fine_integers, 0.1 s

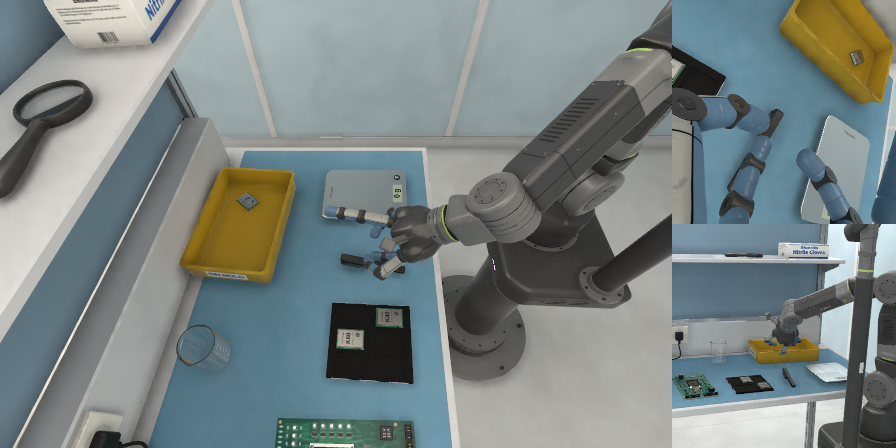R 466 197 1038, 72 -13 -69, -19 -98 -1, 37, tips 0 -26 133, 115 0 129, 0 27 132, -28 0 154. Camera 467 516 1582, 10 -56 -82, -99 -7 -7
46613,19718,103807,28101,-2745,12150,3710,0,-2636,13298,11495,0,12880,-8,2674,13246,-2800,0,15374

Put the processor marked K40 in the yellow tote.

42983,22127,102707,28315,-1841,12234,3757,0,-2688,13294,11474,0,12856,-9,2686,13239,-1300,0,14974
